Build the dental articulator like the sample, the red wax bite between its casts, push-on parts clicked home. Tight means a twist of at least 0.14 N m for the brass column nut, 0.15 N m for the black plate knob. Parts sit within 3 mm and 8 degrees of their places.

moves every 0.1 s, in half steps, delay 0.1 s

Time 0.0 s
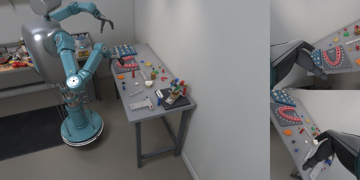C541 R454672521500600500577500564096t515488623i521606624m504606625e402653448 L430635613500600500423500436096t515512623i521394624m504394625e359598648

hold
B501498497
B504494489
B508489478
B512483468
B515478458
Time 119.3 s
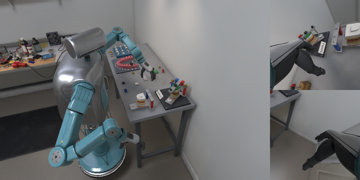C541 R485711376491600500599509506096t515488623i521606624m504606625e403689351 L516702531498600501404498529075t515498624i524408625m507408625e453638596

L532500598501416498500e485504509
L532500598503416497500e497500503
L532502598503416499500
L532502598503418499500
L532502598503418499500
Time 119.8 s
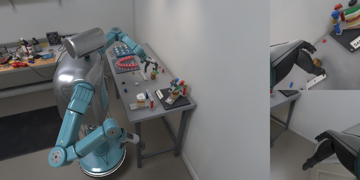C541 R485711376491600500599509506096t515488623i521606624m504606625e403689351 L524702557499600500411499454075t515498624i524408625m507408625e451639597

L534500601503416499500
L536500606500416500500e535496478
L537506609500418500500
L536524606502422501500
L533548596502426501500
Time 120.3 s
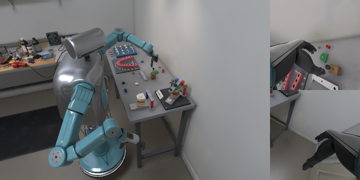C541 R485711376491600500599509506096t515488623i521606624m504606625e403689351 L533704585499600500466499406075t515498624i524408625m507408625e459640592

L524576571501434498500
L516594544501446498500e552544454
L509586521500462500500
L504560506500476500500
L501532498501488498500
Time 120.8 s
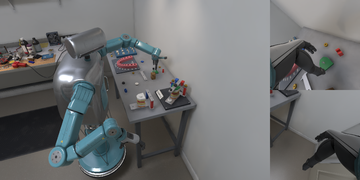C541 R485711376491600500599509506096t515488623i521606624m504606625e403688351 L537724597500600499510499401075t515498624i524408625m507408625e471651582

hold
L500502500
hold
L500502500t500497500i500503500m500503500
L500512500t500495500i500505500m500505500
L499526502t500495500i500505500m500505500
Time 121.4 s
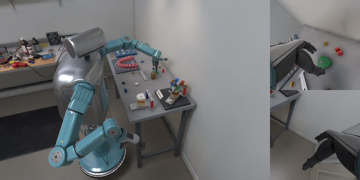C541 R485711376491600500599509506096t515488623i521606624m504606625e403688351 L537725597501600500512500401072t515497624i524410625m507409625e471652582

L499536502t500495500i500505500m500505500
L498540499t500495500i500505500m500505500
L501532498t500496500i500505500m500505500
L500522500t500496500i500505500m500505500
L500512500t500496500i500505500m500505500
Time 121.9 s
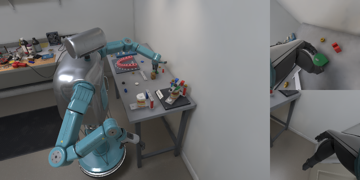C541 R485711376491600500599509506096t515488623i521606624m504606625e403689351 L537734597500600500511500401057t515490624i524418625m507417625e473657580

Lt500496500i500505500m500505500
Lt500496500i500505500m500505500
Lt500501500i499500500m500505500
Lt500496500i500501500m500501500
Lt500490499i500504499m500502499
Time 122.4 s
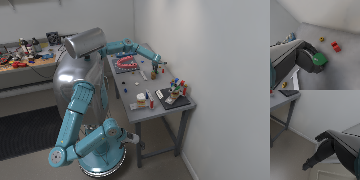C541 R485711376491600500599509506096t515488623i521606624m504606625e403688351 L537735597501600500511500401051t515488624i524422625m507422625e473657579

Lt501485498i500506499m500504499
hold
L499498502t501486498i499508499m499507499
L499480502500504500500
L500456500500512500500
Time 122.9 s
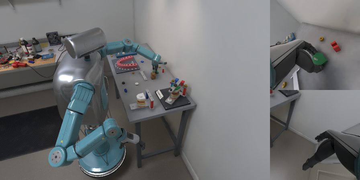C541 R485711376491600500599509506096t515488623i521606624m504606625e403689351 L536734597500600500511500401049t515486624i524422625m506422625e472656580

L500424500500532500500e468448541
L501400498500552500500e449438554
L495390491499570502500e434438559
L491396479499578502500
L485414459500582500500
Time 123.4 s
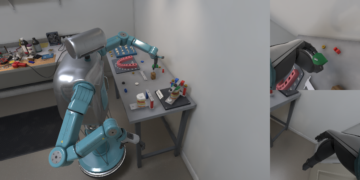C541 R485710376491600500599509506096t515488623i521606624m504606625e403688351 L536711596500600500468500405049t515486624i524422625m506422625e458642593

L481436438500582500500
L477458425500582500500
L474474422499582502500
L472488421499584502500e455500520
L474496422497584501500e463500515
